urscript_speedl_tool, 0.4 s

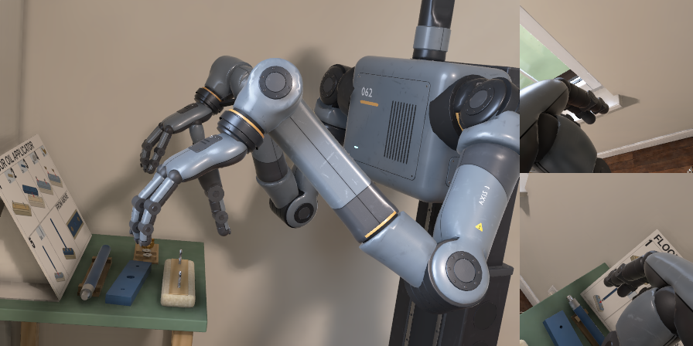R -141 243 1219, 0 100 0, -90 0 -44, 96, tips 17 -13 122, 29 106 123, 6 107 125, -18 107 121. L -76 238 782, 0 100 0, 90 0 44, 96, tips 17 13 122, 29 -106 123, 6 -107 125, -18 -107 121. Base. Camera 527, 2 19 98, 99 -11 0

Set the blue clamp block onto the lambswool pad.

speedl(in_tool([0.000, 0.000, 0.000, 0.00, 0.00, 0.00]), a=5) # right
rq_move(0) # right
set_thumb([0.000, 0.000, 0.000]) # right
set_index([0.000, 0.000, 0.000]) # right
set_middle([0.000, 0.000, 0.000]) # right
set_ring([0.000, 0.000, 0.000]) # right
speedl(in_tool([-0.003, -0.001, 0.000, 0.00, 0.00, 0.00]), a=5) # left
rq_move(0) # left
set_thumb([0.000, 0.000, 0.000]) # left
set_index([0.000, 0.000, 0.000]) # left
set_middle([0.000, 0.000, 0.000]) # left
set_ring([0.000, 0.000, 0.000]) # left
set_base([0.121, -0.009, -0.398])
